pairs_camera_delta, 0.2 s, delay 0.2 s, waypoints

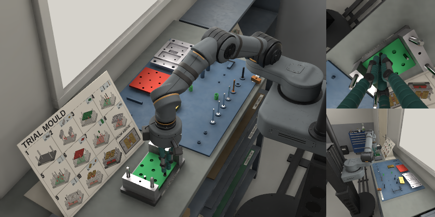R 7 190 1660, 0 74 67, -39 62 -68, 6. Base. Camera 1331, -1 -74 -67

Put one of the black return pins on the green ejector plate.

position x=+0 y=+3 z=+3 rotation rx=-0.1 ry=+0.6 rz=+0.6 grip=-6 | base forward=+0 left=+0 turn_left=+0.0
